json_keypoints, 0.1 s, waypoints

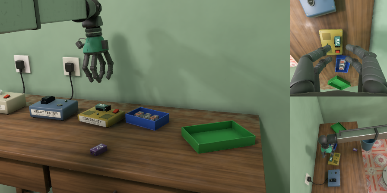R 378 917 155, 7 -5 -100, 58 82 0, 37, tips 18 -26 146, 18 27 147, -18 27 147, -18 -26 147. Camera 450 -146 411, 8 95 -30, 100 -10 -2
{"arm": {"points": [369.9, 922.5, 275.0, 361.4, 893.5, 155.4, 394.1, 940.1, 155.4], "thumb": [18.4, -26.4, 146.2], "index": [18.4, 26.5, 146.6], "middle": [-18.4, 26.5, 146.6], "ring": [-18.4, -26.4, 146.6]}}

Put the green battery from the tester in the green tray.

{"arm": {"points": [369.6, 922.7, 238.1, 361.4, 893.3, 118.5, 394.3, 940.0, 118.5], "thumb": [18.4, -26.6, 146.3], "index": [18.4, 27.0, 146.6], "middle": [-18.4, 27.0, 146.6], "ring": [-18.4, -26.0, 146.6]}}
